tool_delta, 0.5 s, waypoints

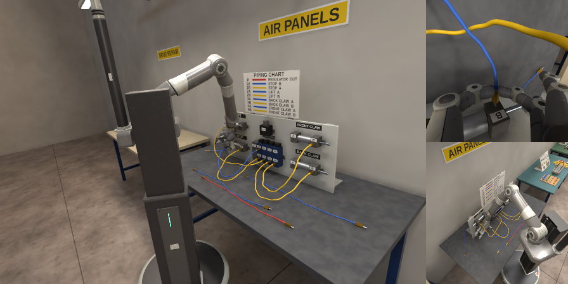R 40 589 1629, -20 91 38, -57 -42 71, 5, tips 0 -17 159, 30 96 176, 0 11 161, -30 94 176. Base. Camera 701, -3 31 95, 100 10 0

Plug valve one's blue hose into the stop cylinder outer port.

R491500498500500500495t500518488i500500500m500472480r500501499 B500500500
